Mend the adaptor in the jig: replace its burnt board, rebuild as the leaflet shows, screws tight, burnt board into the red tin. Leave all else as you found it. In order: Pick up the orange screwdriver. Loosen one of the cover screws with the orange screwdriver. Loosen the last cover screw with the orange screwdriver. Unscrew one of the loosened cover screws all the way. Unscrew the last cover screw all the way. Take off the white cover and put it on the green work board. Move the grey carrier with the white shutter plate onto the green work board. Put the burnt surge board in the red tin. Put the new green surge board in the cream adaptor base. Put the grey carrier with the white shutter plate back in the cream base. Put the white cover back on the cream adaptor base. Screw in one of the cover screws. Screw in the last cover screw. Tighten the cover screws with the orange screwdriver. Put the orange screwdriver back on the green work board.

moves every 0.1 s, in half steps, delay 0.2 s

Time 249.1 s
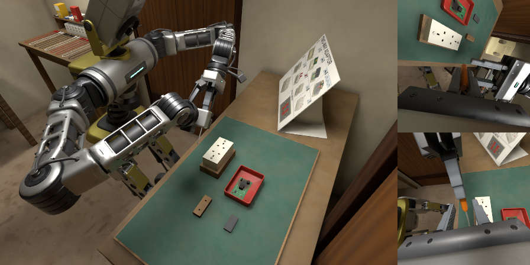C543 R498621391529571564591501457040e425593313 L499618394470571436470429436015e524592500

hold
R500500500
hold
R500500500500500500460
hold
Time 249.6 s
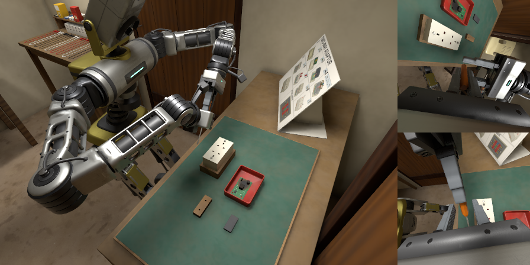C543 R499623392530571564590501457040e426593313 L499617394470571436470429436015e524592500

hold
R500500500
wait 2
L500500500500500500525
hold
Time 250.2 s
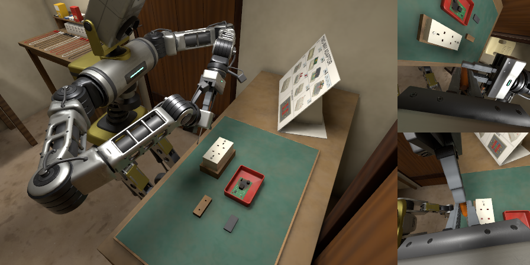C543 R499623392530571564590501457015e426593313 L499618394470571436471429436015e524592500

hold
hold
L503492508
L509480518
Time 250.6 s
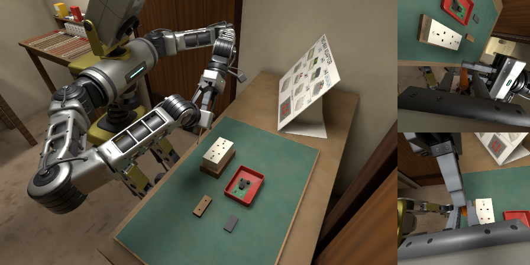C543 R499623392530571564590501457015e426593313 L499617394470571436471429436040e524592500

L517466534
L522454549501500497500
R506504504497492497500 L528460566509500495500
R515512512490482495500 L533482584519500493500
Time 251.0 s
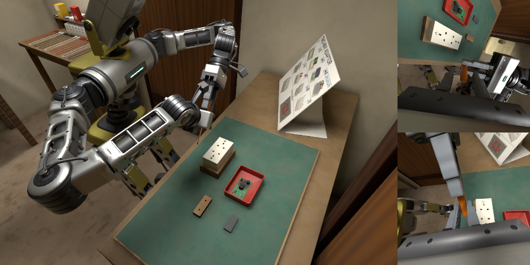C543 R499623392530571564590501457015e426594313 L502612400470571436470429436040e522590506

R528524520479468495500 L535500596526500489500
R540532528469454492500 L535508602529500487500
R548538532464444490500 L537510603529500487500
R551542535462440490500 L537512603531500487500e475486543
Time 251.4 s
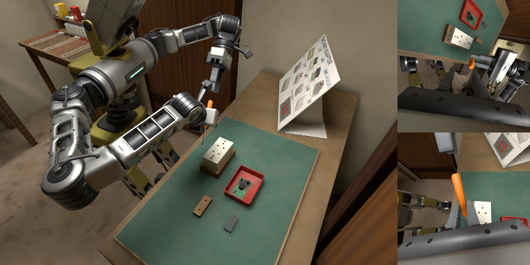C543 R503626396520577560597494476015e440593319 L509608419476581447466442426040e518587517

R553542534462440490500 L536510604531500487500e474488541
R554540531462440488500 L536510604531500487500e474492539
R554540531462440488500 L538510605531502487500
R556540531462440488500 L538510605531502487500
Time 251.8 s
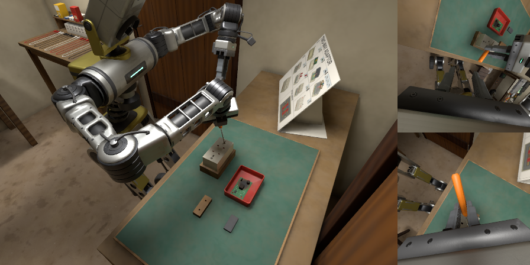C543 R515636403502591541596487525015e461591336 L517610442484593466461463416040e512585527

R558542530462440488500 L537508602531500485500
R557546528462440488500 L535506598529500485500
R547556523471452489500 L530506583526500489500
R528570513482472492500 L521506558519500493500
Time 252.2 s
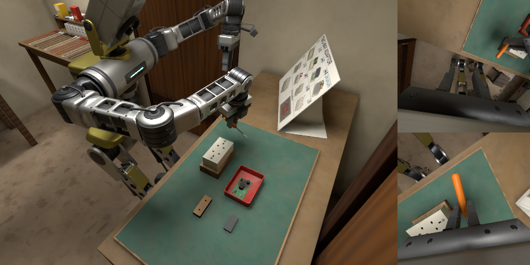C543 R527645410497599512573494568015e475590360 L525612464495599488458487410040e506586535

R514574503492486495500 L512502532511500496500
R504568501 L505500513
R500550500
R500528500
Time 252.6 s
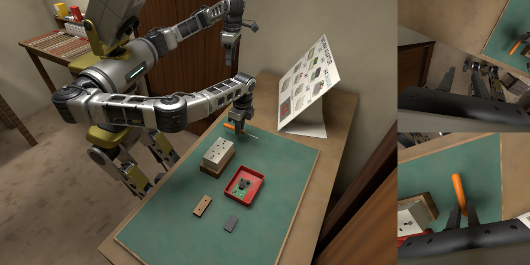C543 R533660413500600500557500582015e477597368 L529613476499600499458499409040e504587537

R500512500 L500500500502500499500
hold
R500500500
hold
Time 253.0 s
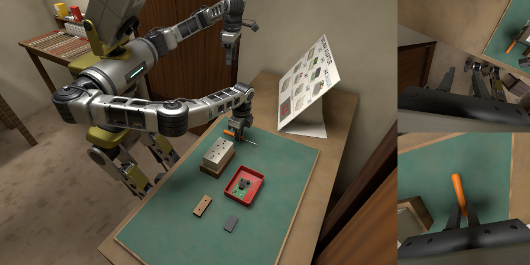C543 R533666413500600500557500582015e477599368 L529613476500600500458500409040e504586537

hold
R500500500500500500510
hold
hold
hold
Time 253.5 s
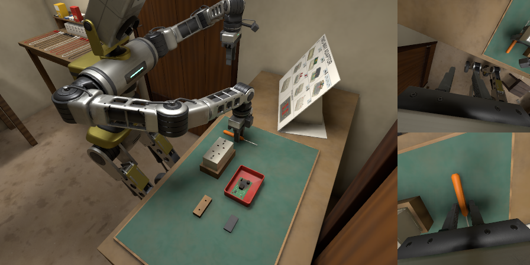C543 R533666413500600500557500582025e477599368 L529613476500600500458500409040e504586537

R500488500
R500468500
R500456500
R500456500
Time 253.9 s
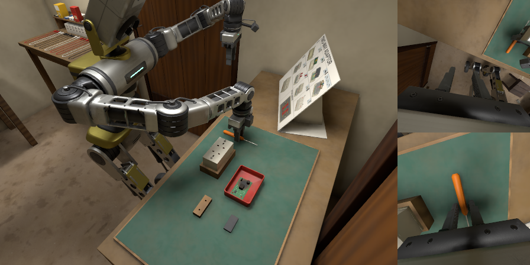C543 R533662413500600500557500582025e477597368 L529613476500600500458500409040e504586537

R500468500
R500486500
hold
hold
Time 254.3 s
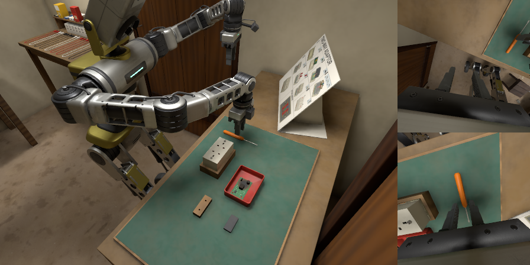C543 R533656413500600500557500582025e477593367 L529613476500600500458500409040e504586537

R499484498500500500540 L500500500500500500540
R494464496500500500540 L500500500500500500540
R481448483500500500540 L500500500500500500540
R466440472501500502540 L500500500500500500540
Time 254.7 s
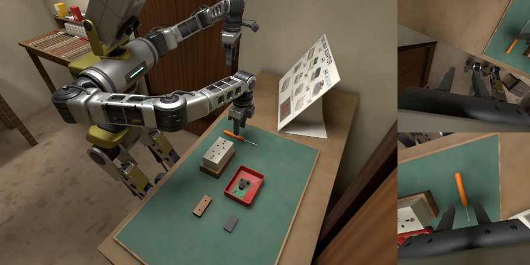C543 R532652412500600500558500582065e477591366 L529613476500600500458500409040e504586537

R453440459501500502528 L500500500500500500540
R446444456500500500500e467460431 L500500500500500500530
R445450454
R451456458
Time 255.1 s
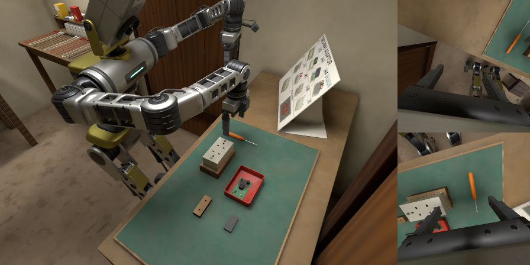C543 R523639404501600500557500582110e471583353 L529613476500600500458500409110e504587537

R463466469
R475478479
R486490490
hold
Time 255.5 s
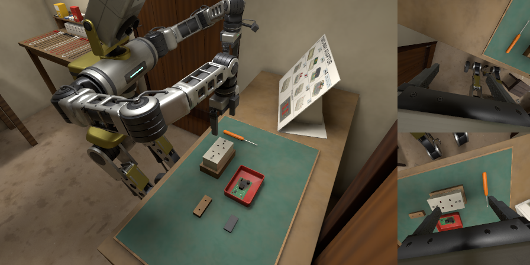C543 R514631397501600500558500582110e465579344 L529613476500600500458500409110e504586537

hold
hold
hold
hold
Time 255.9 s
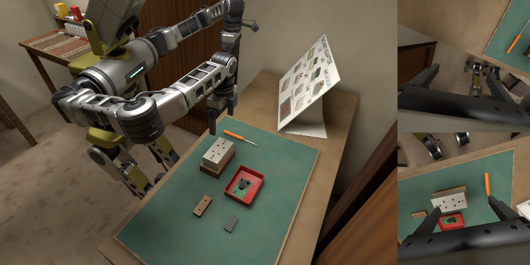C543 R513631397500600500558500582110e465579343 L529613476500600500458500409110e504586537

hold
hold
hold
hold
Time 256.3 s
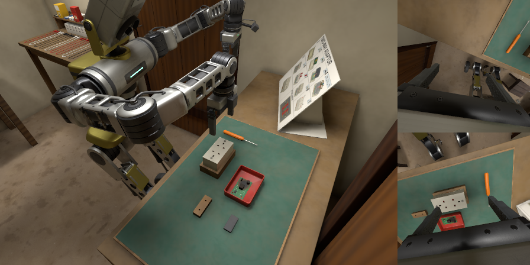C543 R513631397500600500558500582110e465579343 L529613476500600500458500409110e504586537

hold
hold
hold
hold
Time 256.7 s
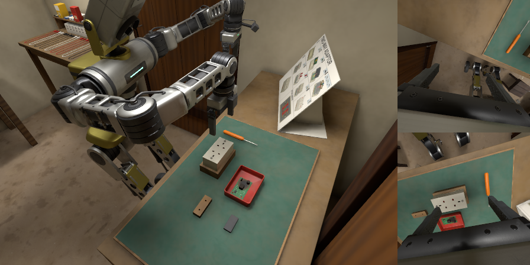C543 R513631397500600500558500582110e465579343 L529613476500600500458500409110e504586537

done
